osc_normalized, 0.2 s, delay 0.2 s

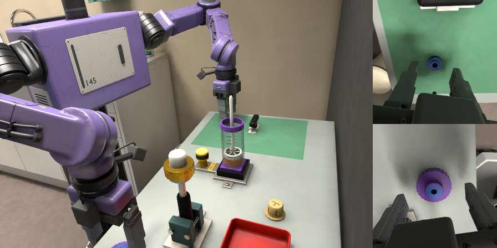R 464 -292 60, 0 0 -100, -98 -21 0, 87. L 355 286 45, 1 0 -100, 2 -100 0, 49. Base. Camera 798 -452 436, -59 68 -44, 79 61 -11

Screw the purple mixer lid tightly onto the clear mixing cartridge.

[0.000, 0.000, -0.085, 0.000, 0.000, 0.000, -0.84, 0.000, 0.000, 0.000, 0.000, 0.000, 0.000, -0.04, 0.000, 0.000, 0.000]
